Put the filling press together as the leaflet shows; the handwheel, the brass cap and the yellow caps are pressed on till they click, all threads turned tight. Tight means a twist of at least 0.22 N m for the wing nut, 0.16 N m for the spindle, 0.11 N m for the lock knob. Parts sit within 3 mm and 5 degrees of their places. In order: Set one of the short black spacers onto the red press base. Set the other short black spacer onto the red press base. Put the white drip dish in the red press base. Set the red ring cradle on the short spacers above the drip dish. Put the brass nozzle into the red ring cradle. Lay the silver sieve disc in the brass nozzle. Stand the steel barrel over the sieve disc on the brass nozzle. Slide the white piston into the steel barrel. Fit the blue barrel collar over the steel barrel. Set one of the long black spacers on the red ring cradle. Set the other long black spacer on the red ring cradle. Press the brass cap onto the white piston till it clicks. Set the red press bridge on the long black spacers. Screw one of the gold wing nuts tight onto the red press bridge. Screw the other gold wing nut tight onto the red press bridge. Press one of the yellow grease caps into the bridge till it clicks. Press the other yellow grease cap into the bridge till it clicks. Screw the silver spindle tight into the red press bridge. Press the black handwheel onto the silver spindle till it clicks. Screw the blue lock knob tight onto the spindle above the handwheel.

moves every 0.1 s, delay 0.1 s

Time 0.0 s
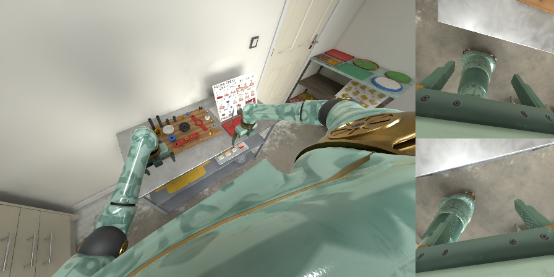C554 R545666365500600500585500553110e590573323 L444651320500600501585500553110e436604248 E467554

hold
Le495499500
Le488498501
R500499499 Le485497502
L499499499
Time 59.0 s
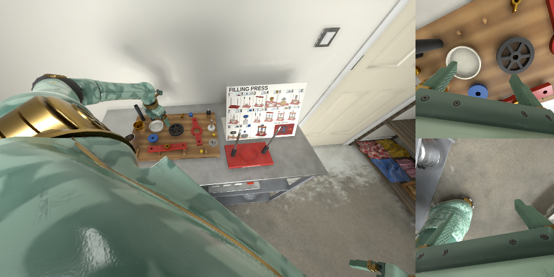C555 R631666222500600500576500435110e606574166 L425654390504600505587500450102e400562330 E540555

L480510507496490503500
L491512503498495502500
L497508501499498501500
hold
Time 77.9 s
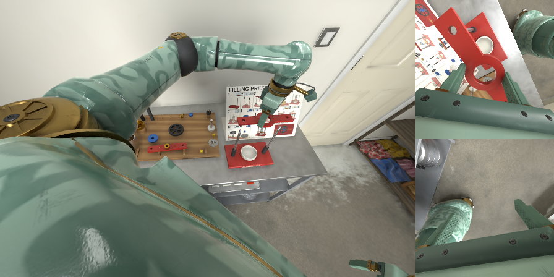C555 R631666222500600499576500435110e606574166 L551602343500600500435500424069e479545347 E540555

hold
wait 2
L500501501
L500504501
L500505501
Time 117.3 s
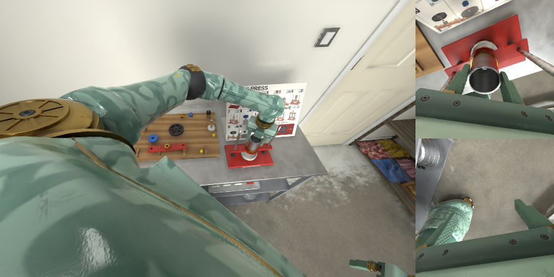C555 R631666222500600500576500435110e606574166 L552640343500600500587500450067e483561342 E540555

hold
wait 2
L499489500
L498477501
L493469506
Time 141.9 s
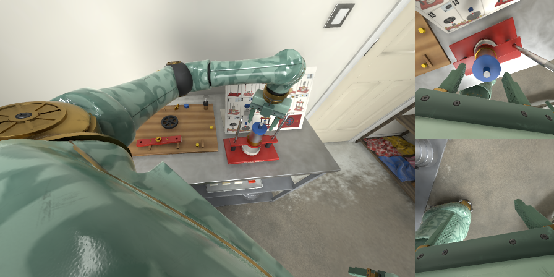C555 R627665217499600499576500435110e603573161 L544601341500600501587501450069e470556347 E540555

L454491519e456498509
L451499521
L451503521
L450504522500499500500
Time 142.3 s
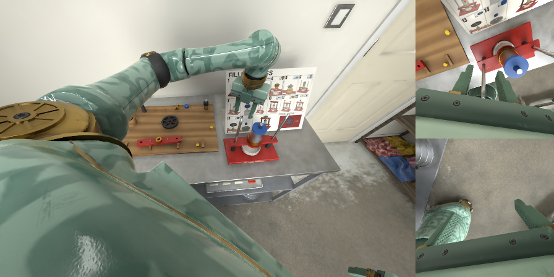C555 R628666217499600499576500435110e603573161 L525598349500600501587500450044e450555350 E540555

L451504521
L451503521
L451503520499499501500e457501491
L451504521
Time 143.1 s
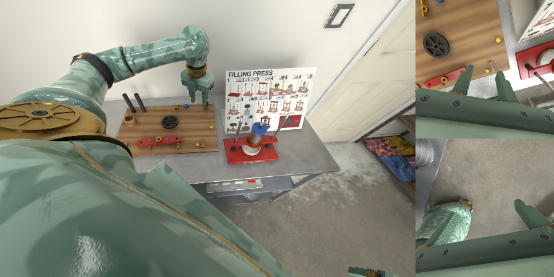C555 R628666217499600499576500435110e603573161 L482601368500600500587500451044e413552341 E540555

L452503521
L452503521
L452503521
L452503521
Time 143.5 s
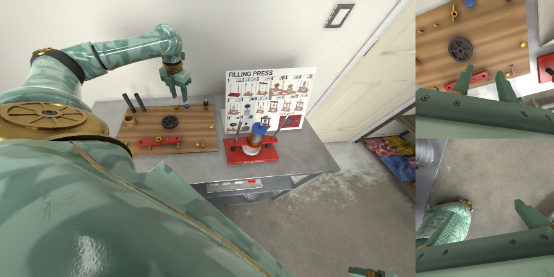C555 R628666217499600499576500435110e603573161 L461603378500600500588500452044e401546335 E540555

L452503521500499501500
L452503520
L451503521
L452503521
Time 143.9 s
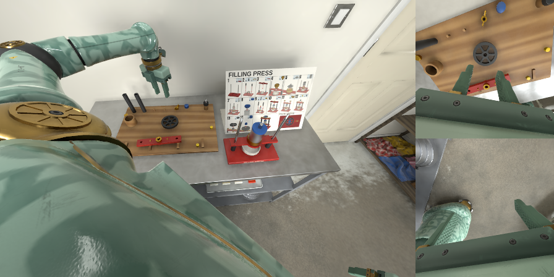C555 R628666217499600499576500435110e603573161 L440604388500600500588500453044e395541330 E540555

L453503521501499500500
L453504520
L452504520
L454506520
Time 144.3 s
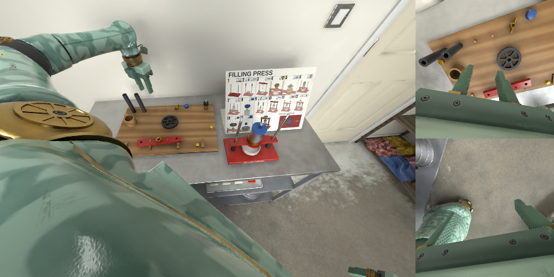C555 R628666217499600499576500435110e603573161 L419606397500600500589500454044e395541330 E540555

L460509518
L474512512
L488514506
L496509502
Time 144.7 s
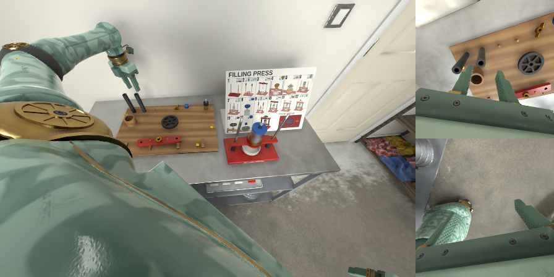C555 R628666217499600499576500435110e603573161 L404611404500600500589500454044e398545332 E540555

L499503500
hold
hold
L501508501
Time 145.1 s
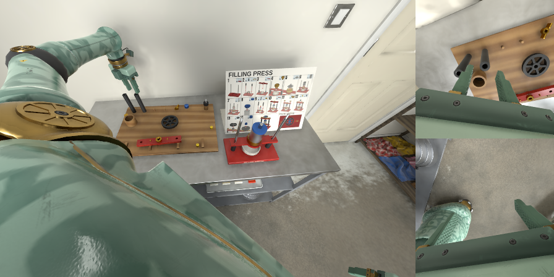C555 R628666217499600499576500435110e603573161 L403612404500600500589501454044e398545332 E540555

L501516502
L501521502
L500520501
L500516500
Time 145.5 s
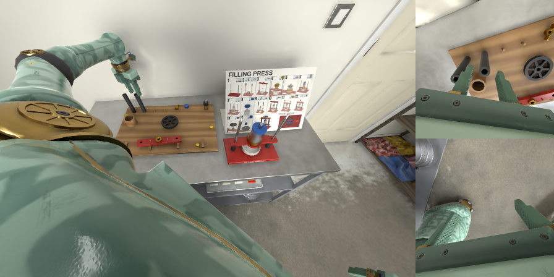C555 R628666217499600499576500435110e603573161 L404620405500600500589500454044e401549334 E540555

L500511500
hold
L500501500500499500500
hold
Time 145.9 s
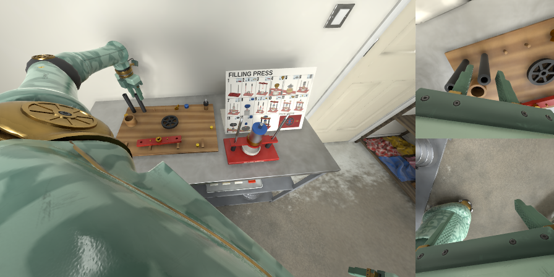C555 R628666217499600499576500435110e603573161 L404624405500600500589500454044e401551334 E540555

L500500500500500500465
hold
hold
hold
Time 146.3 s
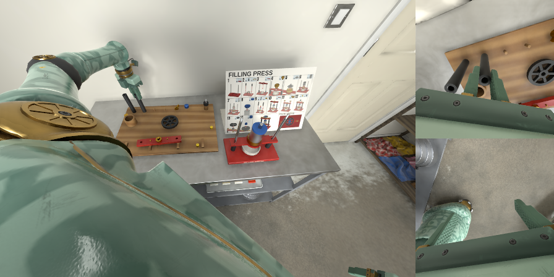C555 R628666217499600499576500435110e603573161 L404624405500600500589500454020e402551334 E540555

hold
hold
L500489499
L501479499
L509474496
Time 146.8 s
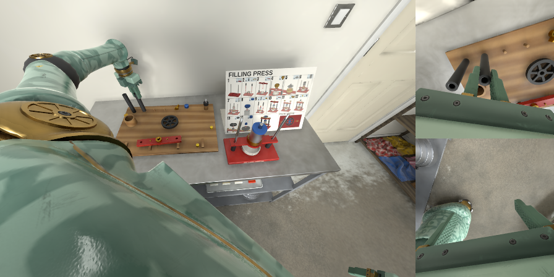C555 R628666217499600499576500435110e603573161 L404618405499600500589501454020e400549334 E540555

L520475492
L532477488
L542480484499501499500
L547483482
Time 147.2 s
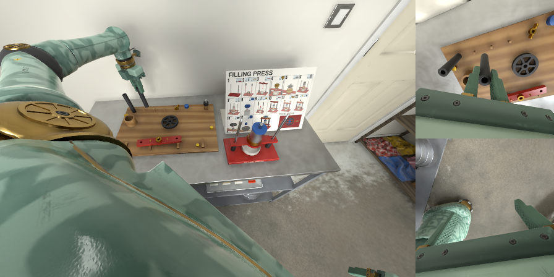C555 R628666217499600499576500435110e603573161 L417609400499600501589501454020e396543331 E540555

L548484481
L548484481
L549484482
L549484482
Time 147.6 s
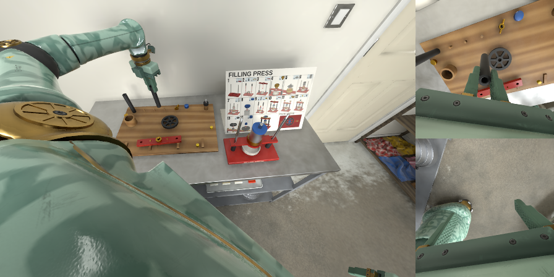C555 R628666217499600499576500435110e603573161 L441601391500600501589500454020e397543332 E540555

L550484482
L548484482499501500500
L548484482e519506514
L548484482e522505515
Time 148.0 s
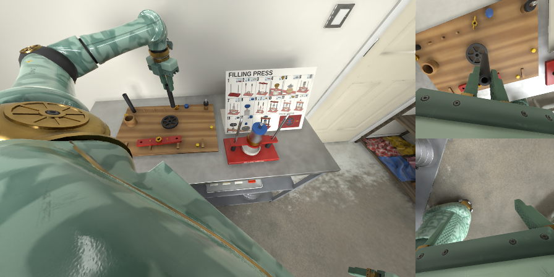C555 R628665217499600499576500435110e603573161 L459595383499600500588501453020e404546337 E540555

L549483481
L548484481
L548484482500501499500
L548484482
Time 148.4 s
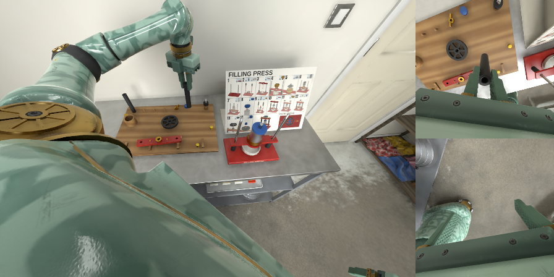C555 R628665217499600499576500435110e603573161 L480588375500600500588500452020e417548344 E540555

L548484482
L548484482
L548484482
L548484482500501500500
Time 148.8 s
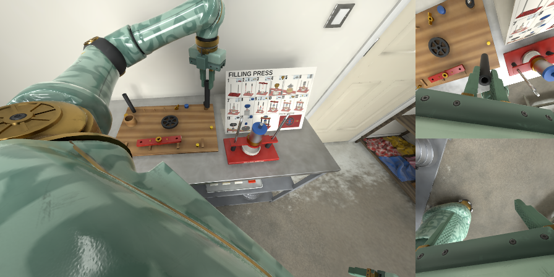C555 R628665217499600499576500435110e603573161 L504580366500600500588500452020e434546350 E540555

L547484482
L547483482e543491503
L548483481
L548484481
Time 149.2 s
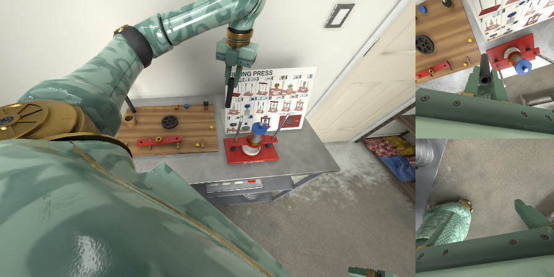C555 R628666217499600499576500435110e603573161 L523574359499600500587501451020e454541351 E540555

L547484482
L547483482500501499500
L547483482e547488487
L547484482e549491482
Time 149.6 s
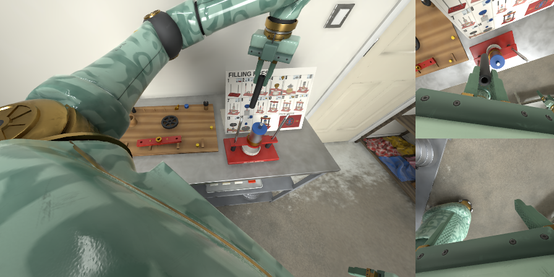C555 R628665217499600499576500435110e603573161 L544567351499600500587501451020e475533347 E540555

L547485482
L546486483500501499500
L543490484
L531497488
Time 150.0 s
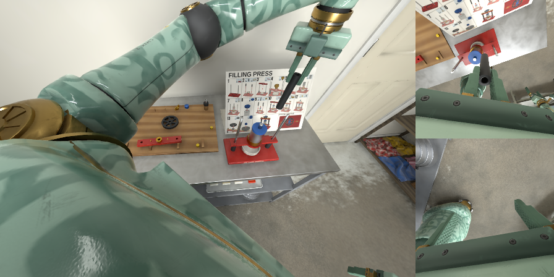C555 R628666217499600499576500435110e603573162 L566562342499600500587500450020e495529335 E540555

L519504493
L508504498
hold
hold
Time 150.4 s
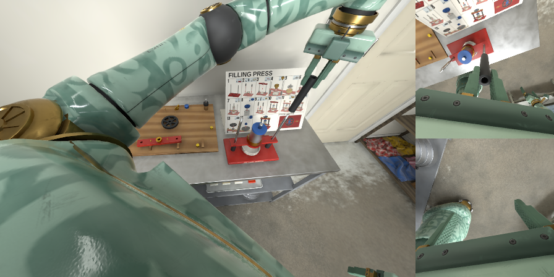C555 R628666217499600499576500435110e603573162 L569563341500600500587500450020e500529331 E540555

hold
L499501500
L498503500
L498504500
L498505500
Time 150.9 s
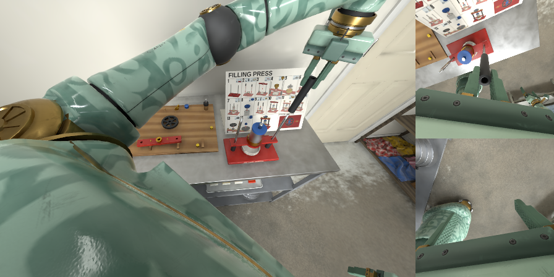C555 R628666217499600499576500435110e603573162 L569564341500600500587500450020e500530332 E540555

L499505500
L500504500
L500504500
L499505500
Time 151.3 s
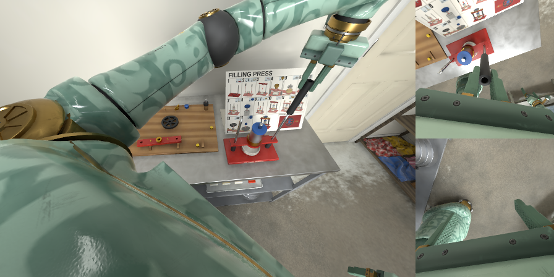C555 R628666217499600499576500435110e603573162 L569567341500600500587500450020e500532332 E540555

L499505500
L499504500
L500504500
L500505500
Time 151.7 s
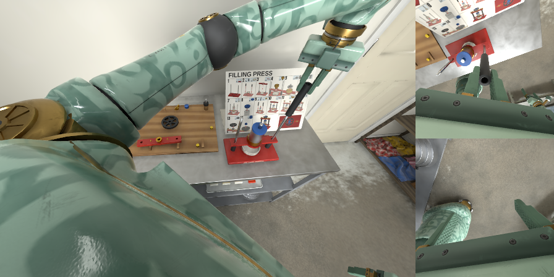C555 R628666217499600499576500435110e603573161 L569569341500600500587500450020e499533333 E540555

L499505499
L499504499
L500504500
L500505500
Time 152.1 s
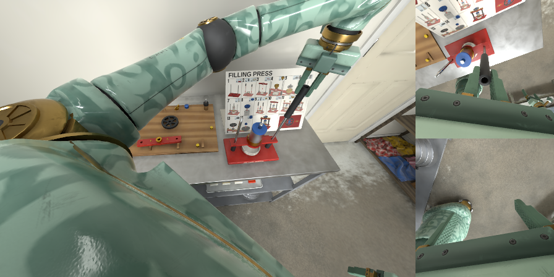C555 R628666217499600499576500435110e603573161 L569571341500600500587500450020e499535333 E540555

L499505500
L499504500
L499503499
L500501499
